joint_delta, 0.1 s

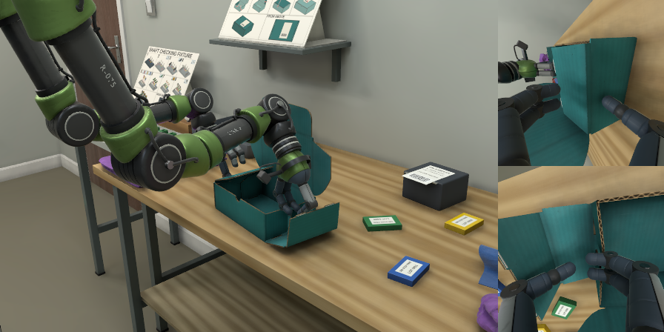R joints -18 18 78 -43 -104 -79, 568 -151 56, 6 -5 -100, 0 100 -5, 13, tips 0 -16 129, 12 14 131, -12 15 131. L joints 5 12 82 25 -87 -97, 561 93 85, 7 -90 -43, 14 43 -89, 57, tips 0 38 134, 12 -36 136, -12 -36 136. Torso joints 676. Base. Camera -68 -1003 575, 48 80 -35, 85 -53 -4

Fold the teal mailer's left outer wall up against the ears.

R497503475494507509505t500500500i500502503m500507506 L453496543387483563498t500498499i500500500m500500499 T499 B500500500
